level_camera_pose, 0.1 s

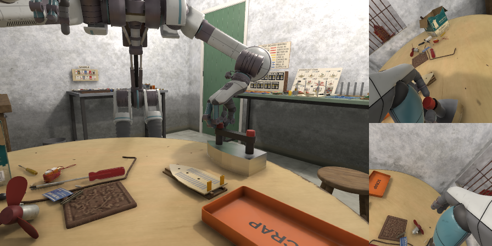R -309 -132 563, 0 100 0, 25 0 -97, 119, tips 21 -14 152, 30 130 154, 6 130 155. L 128 176 745, 1 100 -1, 81 -1 59, 18, tips 24 -31 133, 25 -86 135, 8 -54 93. Base. Camera 291, 0 21 98, 100 0 0
R423467391500600500525500403119t500500500i500500500m500500500 L532544436501600499581499559018t500500500i500500500m500500500 B500500500

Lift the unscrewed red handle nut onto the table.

L531544436500600500597500525017t500499500i500502500
